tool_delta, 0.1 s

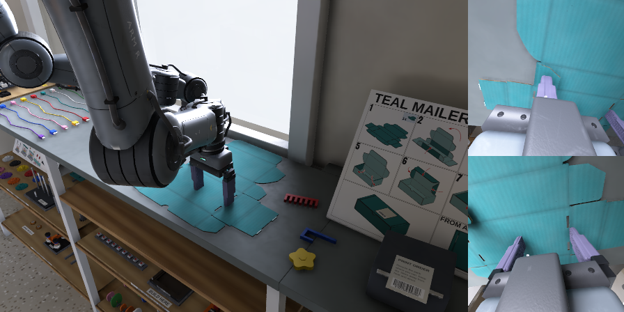R -62 550 740, 1 100 0, 76 0 -65, 92. L -117 542 888, 0 100 1, 75 0 -66, 0. Base. Camera 565, -1 52 86, 100 2 0

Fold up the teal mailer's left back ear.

R494499510500500500502 L487497487500500500500 B500500500
